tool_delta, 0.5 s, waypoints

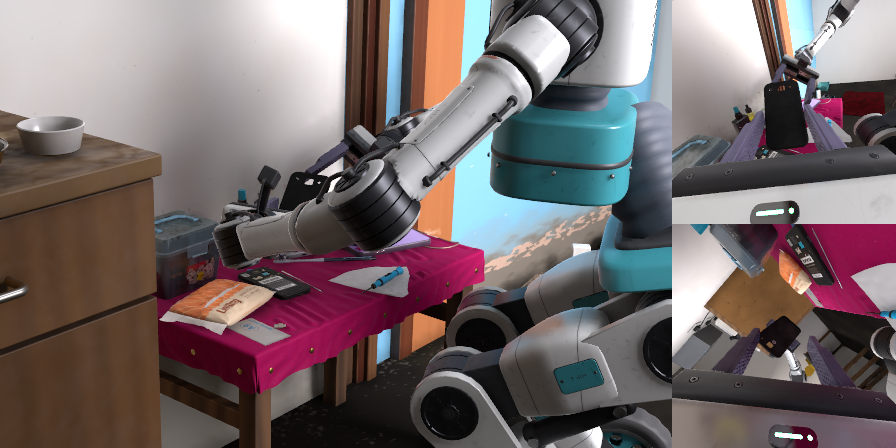R 2 552 1784, -54 17 -82, 73 58 -36, 82. L -49 548 1675, 27 13 95, 96 5 -28, 68. Base. Camera 706, 1 32 95, 100 -2 0

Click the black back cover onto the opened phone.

R523501488489514406500 L463506512562478484490 B500500500
